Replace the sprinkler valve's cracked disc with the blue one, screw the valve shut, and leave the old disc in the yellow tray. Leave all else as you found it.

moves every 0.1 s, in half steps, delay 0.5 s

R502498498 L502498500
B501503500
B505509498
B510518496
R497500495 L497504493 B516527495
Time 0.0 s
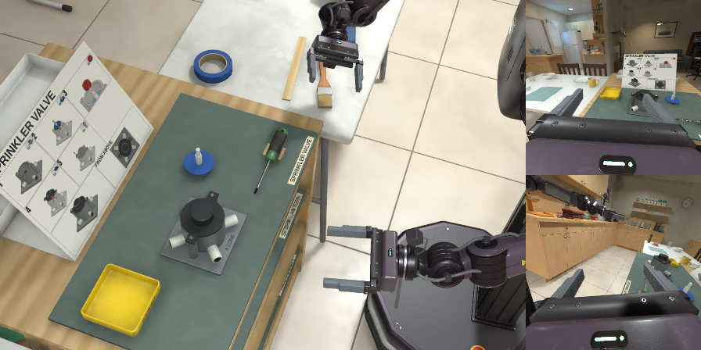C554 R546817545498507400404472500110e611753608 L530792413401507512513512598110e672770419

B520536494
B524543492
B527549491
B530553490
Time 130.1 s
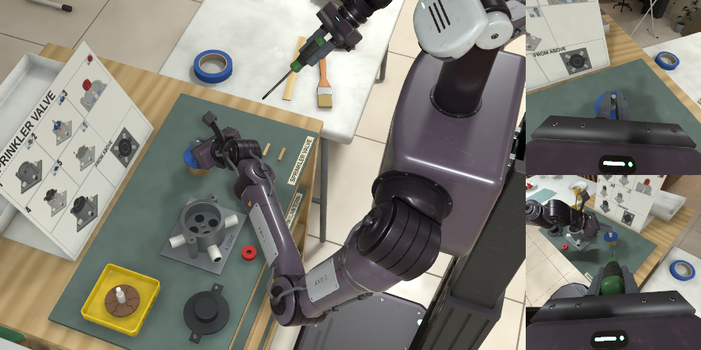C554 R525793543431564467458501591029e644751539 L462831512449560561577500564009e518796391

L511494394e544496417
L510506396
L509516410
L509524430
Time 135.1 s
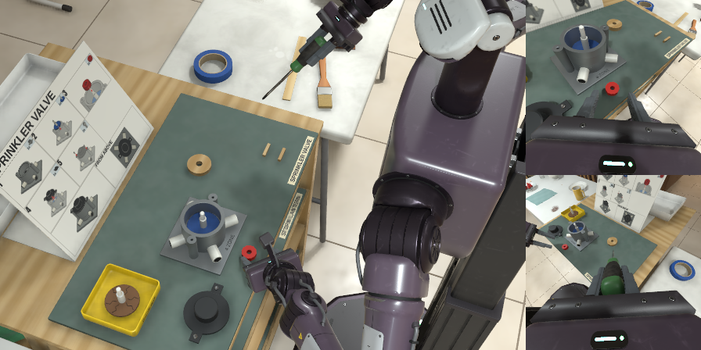C554 R525793543431564467458501591029e644751539 L498842441469566568591499542053e541772324

L491526521
L495520515
L496514511
L497508505
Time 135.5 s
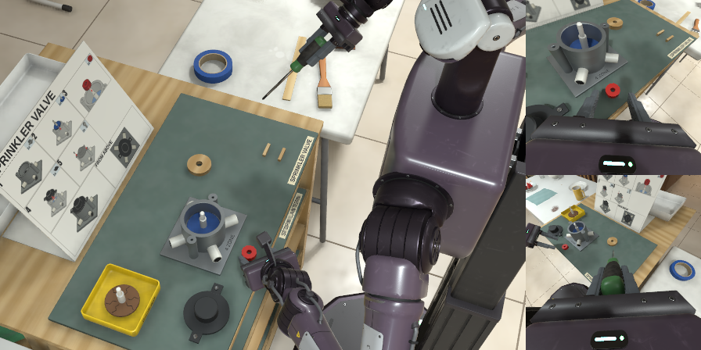C554 R525793543431564468458501591029e644751539 L497845443469566569591500542053e542777327

hold
hold
L502498498500500500460
L502498498500500500460
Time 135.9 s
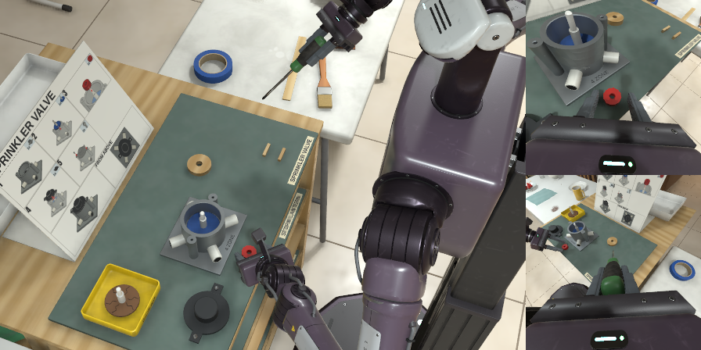C554 R525793543431564467458501591029e644751539 L494852450469566569591500542053e542784333

L500498498500500500460
hold
L501500496
L503500497500500502460
L502500498500500500468
hold
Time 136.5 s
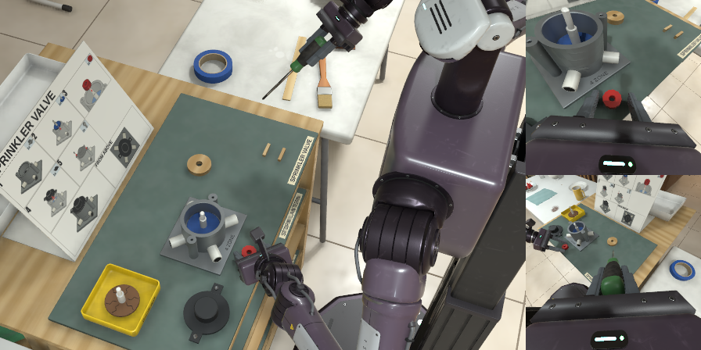C554 R525793543431564467458501591029e644751539 L494853451469566568591500542053e542785335

hold
hold
hold
hold
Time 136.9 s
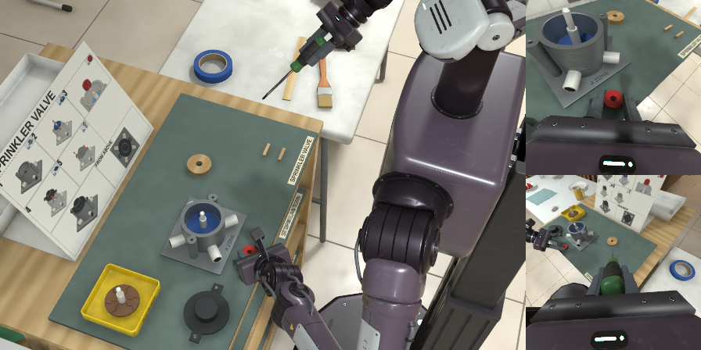C554 R525793543431564467458501591029e644751539 L494853451468566568591500542032e542785335

L500488498
L500474498
L500450498
L500430498e494482482
L494420501
L482420508
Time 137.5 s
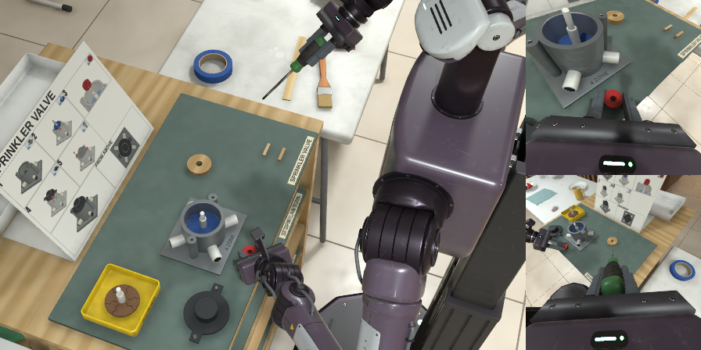C554 R525793543431564467458501591029e644751539 L494853451469566568591500542032e542785335

L459426518
L439436528
L423450535
L419466536
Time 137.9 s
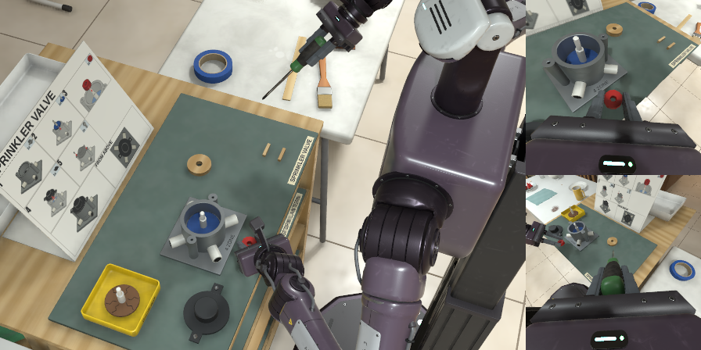C554 R525793543431564467458501591029e644751539 L493841451469566568591499542032e540782332

L428484532
L444500525e472520545
L468514514
L489520504500500502500
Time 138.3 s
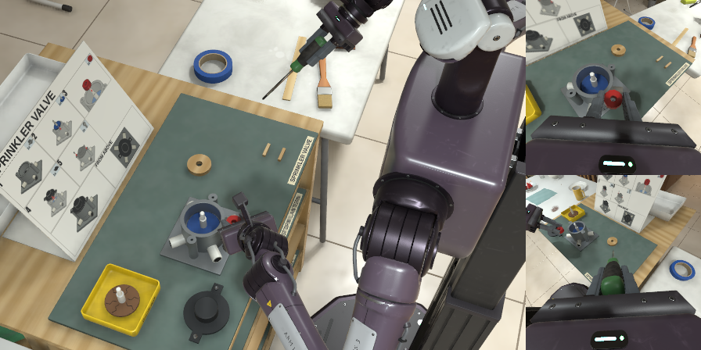C554 R525793543431564468458501591029e644751539 L483826456468566568591500542032e533782334

L498514498
hold
hold
hold
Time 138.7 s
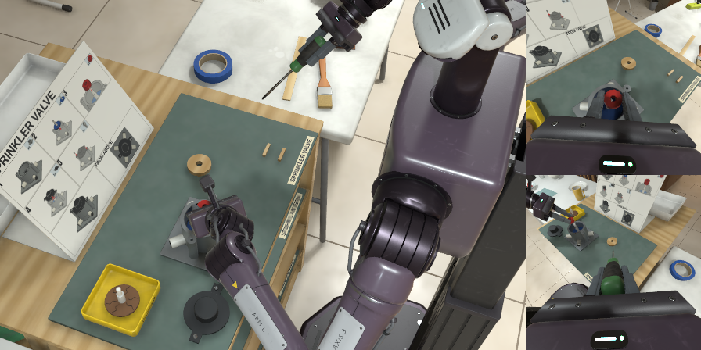C554 R525793543431564467458501591029e644751539 L468824463469566568591499542032e523787345

L500510498
L500522498
L500526498502500498500
L500524498
L502520498
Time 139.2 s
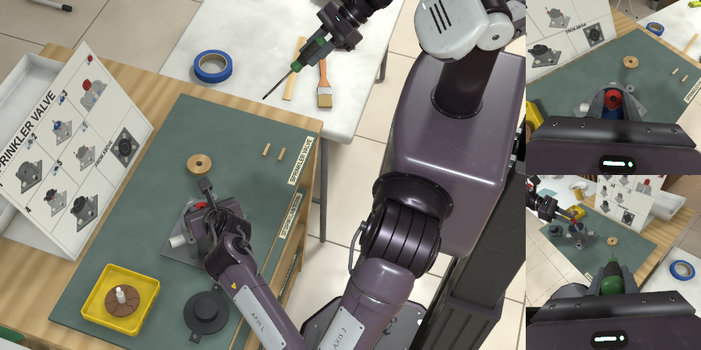C554 R525793543431564467458501591029e644751539 L467827463468566568591500542032e523788346

L501516496
L501510496
hold
hold
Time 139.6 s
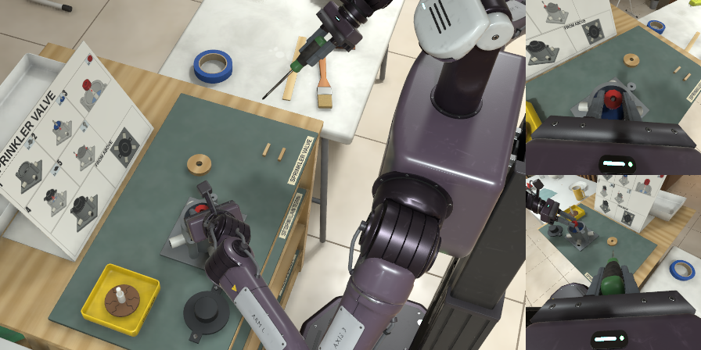C554 R525793543431564467458501591029e644751539 L467831463469566568591500542032e524788347

L502500498500500500521
hold
hold
hold
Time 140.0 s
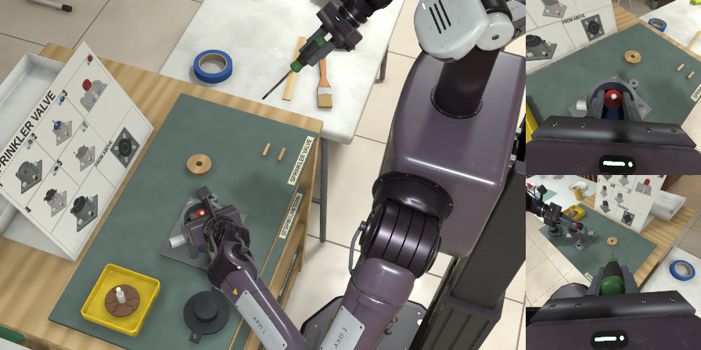C554 R525793543431564467458501591029e644751539 L467834463469566569591499542032e524789347

hold
hold
L501494494
L505486487
L511474476
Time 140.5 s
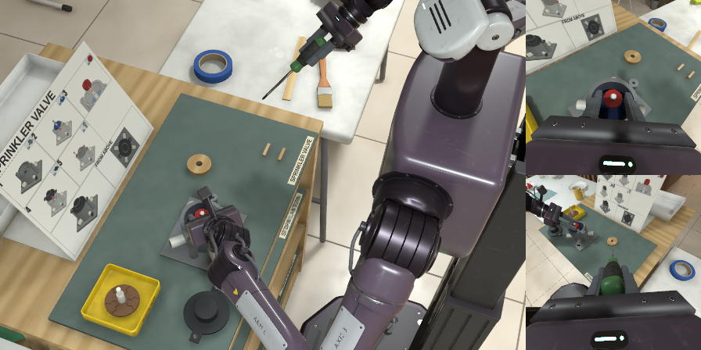C554 R525793543431564467458501591029e644751539 L467835463469566569591499542047e525789347

L516460465
L516464446500498500523
L516484428500496500500e525460440
L515504413500494500500e537452434
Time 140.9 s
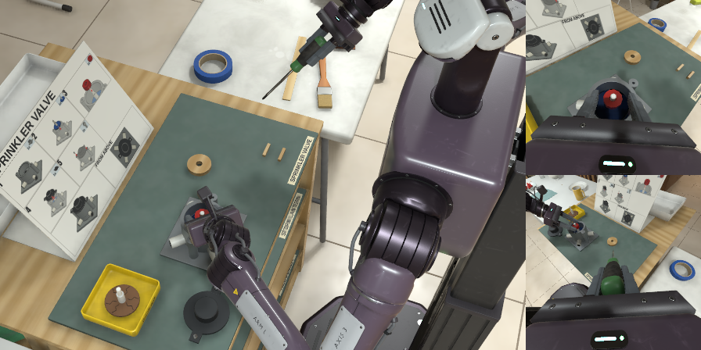C554 R525793543431564467458501591029e644751539 L467834463469566569591499542053e524789347

L514516407502492500500e537438430
L512522404502490502500
L512526404500490502500
L512526404500490500500
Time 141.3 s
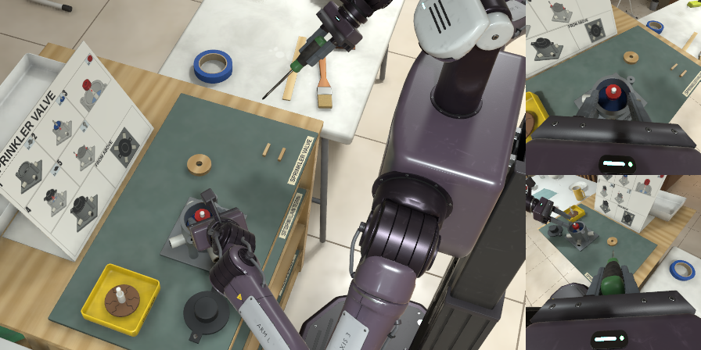C554 R525793543431564467458501591029e644751539 L470828455468566568590500543053e526783339

L512524404502490500500
L512524408502492502500
L512522417500492502500e486422481
L510516435
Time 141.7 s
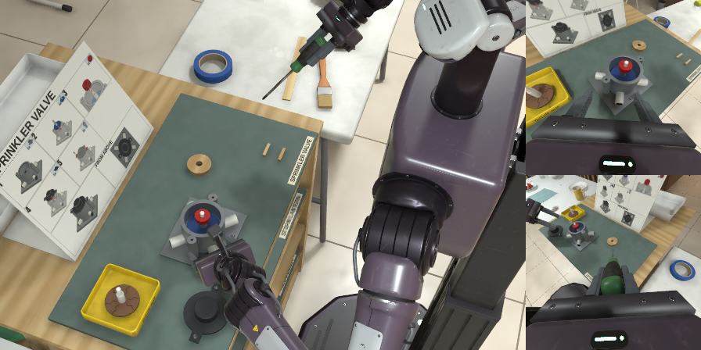C554 R525793543431564467458501591029e644751539 L473830436464565567588500548076e534770324

L507510457500496500500
L503506476e477472501
L502502490
hold
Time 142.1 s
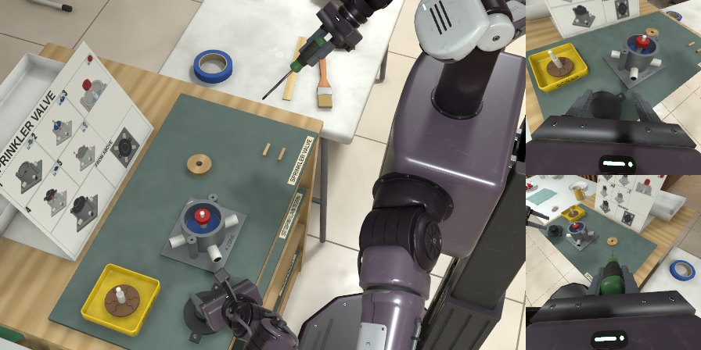C554 R525793543431564467458501591029e644751539 L475836415459565564584500554076e534750314

hold
hold
hold
hold
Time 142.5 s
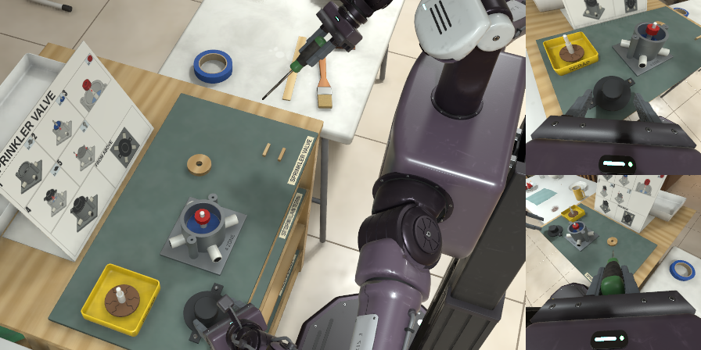C554 R525793543431564468458500591029e644751539 L476838405457565563583500556076e529739313

L504498501
hold
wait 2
L496508501
L490518510
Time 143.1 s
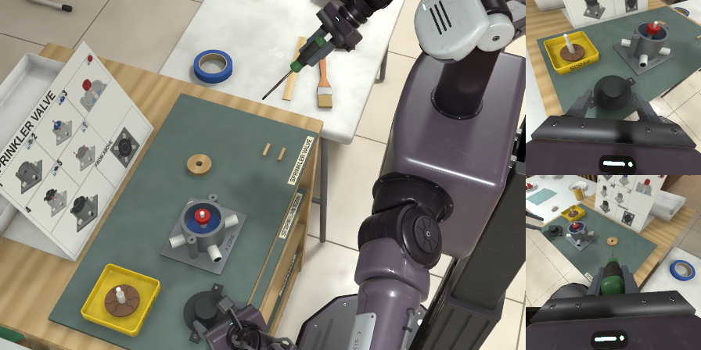C554 R525793543431564468458500591029e644751539 L476839405457565563583500556076e529739314

L485528521502498502500
L483536529
L484534527
L487526522
L491520514
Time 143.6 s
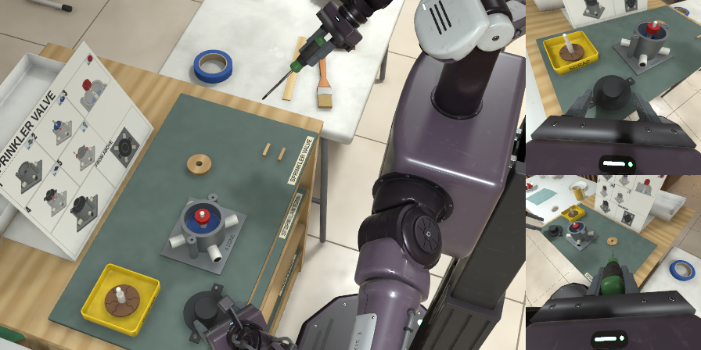C554 R525793543431564467458501591029e644751539 L476839405457565563583500556076e531741313

L494516511
L497508505
hold
hold
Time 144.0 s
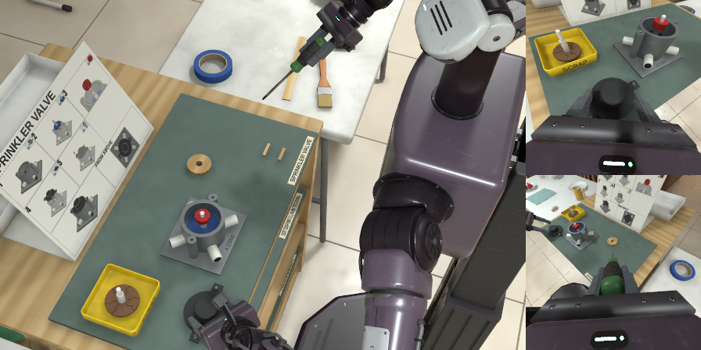C554 R525793543431564468458500591029e644751539 L473846410456564563582500557076e539759316

L500498498500500498460
L500498498500500500460
L500498498500500500460
hold
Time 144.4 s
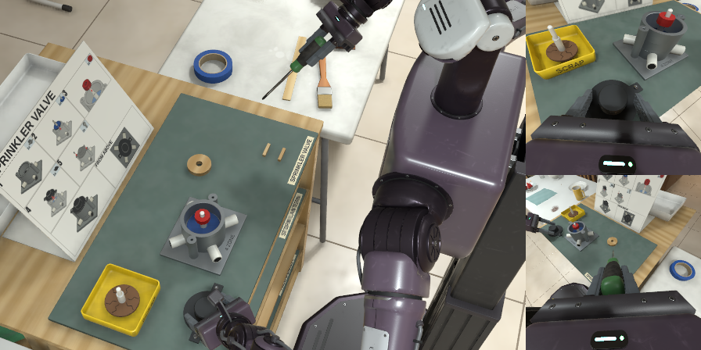C554 R525793543431564468458501591029e644751539 L470850414456564563582500557076e540765319

hold
L502500500500500500460
L502500500500500500490
L502500498500500502490
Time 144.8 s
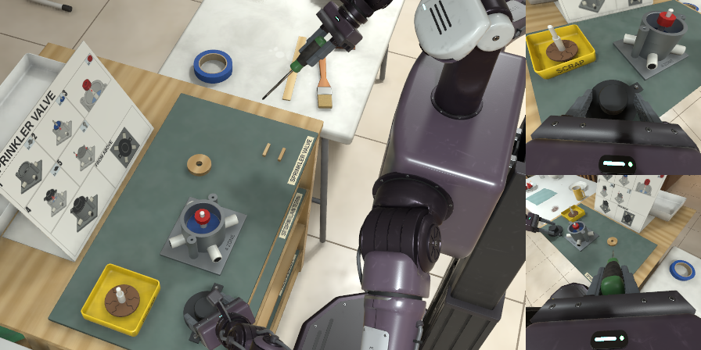C554 R525793543431564467458501591029e644751539 L470850414456564563582500557076e540764319

L502500498500500502490
hold
hold
hold
